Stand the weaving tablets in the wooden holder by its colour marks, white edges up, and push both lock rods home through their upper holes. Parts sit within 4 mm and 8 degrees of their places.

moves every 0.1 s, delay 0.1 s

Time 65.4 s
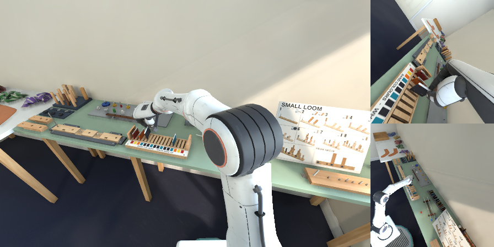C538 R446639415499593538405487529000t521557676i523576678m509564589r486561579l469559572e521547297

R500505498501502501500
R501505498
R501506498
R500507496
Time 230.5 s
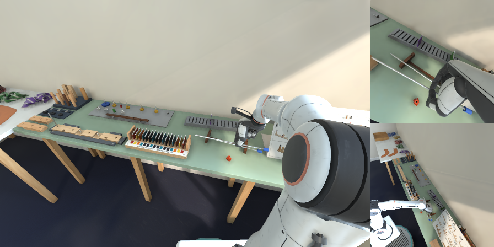C538 R566649387478595480528526592000t525556655i526575657m509564590r486560580l469559573e543540277

R500507499
hold
hold
hold
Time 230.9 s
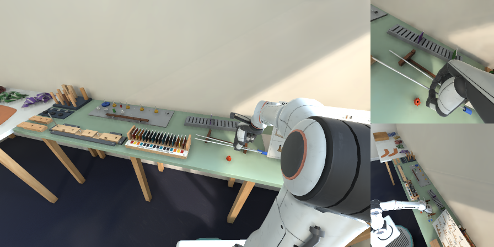C538 R566652386478595480528526592000t525556655i526575657m509564590r486560580l469559573e543540278

hold
R498499500500498499500
R495499501500497499500
R494499502500497499500
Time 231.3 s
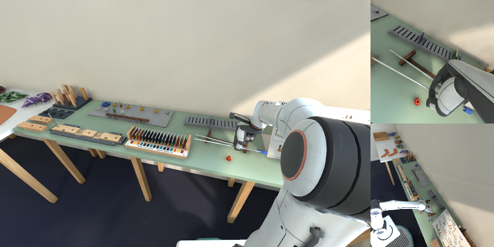C538 R565652387479596479526526593000t525556655i526575657m509564590r486560580l469559573e543540278

R495499501501497499500
R497499500
hold
hold
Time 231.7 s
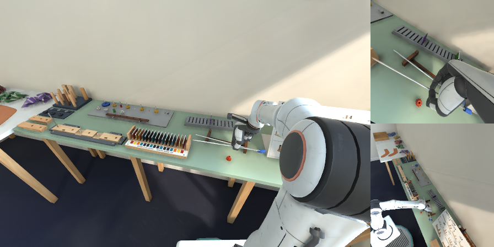C538 R563652387481596480524525594000t525556655i526575657m509564590r486560580l469559573e543540278

R500500499500500501500
R499500499
R495500500
R491499502
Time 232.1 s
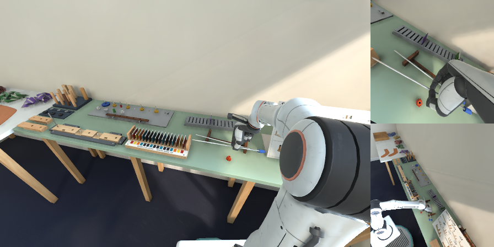C538 R562652387480596480524525594000t525556655i526575657m509564590r486560580l469559573e543540278

R490499502
R491499502t501507497i502491495m500500499r500501499l500500499
R492499501
R493499501
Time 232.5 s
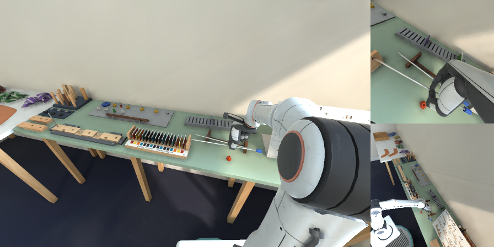C538 R559652388480596480524525594000t525556655i527575657m509564589r486561579l468559572e542540278

R495500500
hold
hold
hold
R495499501
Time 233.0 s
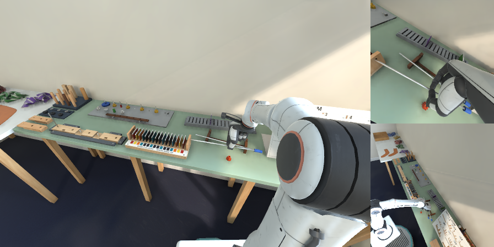C538 R557652389480596480524525594000t525556655i527575657m509564589r486561579l468559572e542540278

R489499502
R485499503
R482499504
R478499505
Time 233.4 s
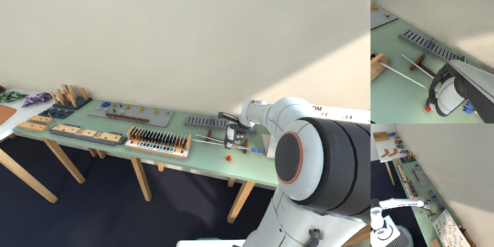C538 R552652390480596480524525594000t525556655i527575657m509564589r486561579l468559572e541540278

R475499505
R474499506
R474499506
R474500506
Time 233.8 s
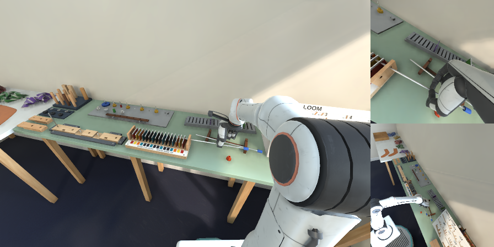C538 R541652393480596479524525594000t525556655i527575657m509564589r486561579l468559572e539540280

R473500505
R472499506
R472499506
R473499506
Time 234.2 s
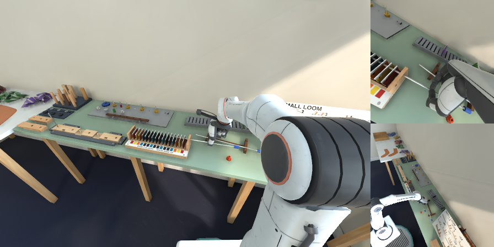C538 R529652396480596479524525594000t525556655i527575657m509564589r486561579l468559572e537541282

R473499506
R473499506
R474499505
R479498504
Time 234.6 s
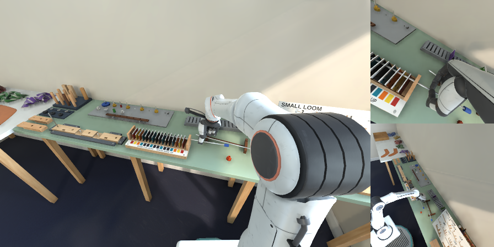C538 R517652399480596479524525594000t525556655i527575657m509564589r486561579l468559572e535542285

R484499503
R492499502
hold
hold
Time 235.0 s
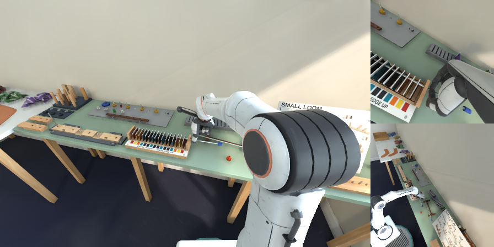C538 R511652400480596479524525594000t525556655i527575657m509564589r486561579l468559572e534542286

hold
R500499499
hold
hold
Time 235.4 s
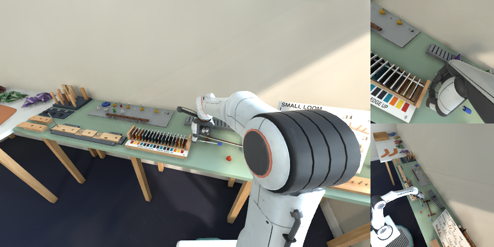C538 R511652400480596480524525594000t525556655i527575657m509564589r486561579l468559572e534542286

hold
hold
hold
hold
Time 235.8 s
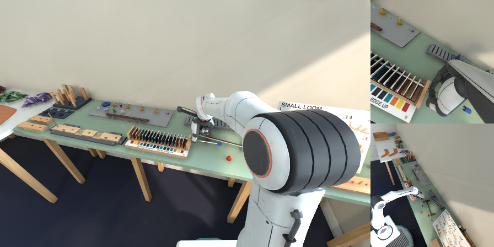C538 R511652400480596480524525594000t525556655i527575657m509564589r486561579l468559572e534542286

hold
hold
Rt500504498i500495497
Rt499500500i500499500
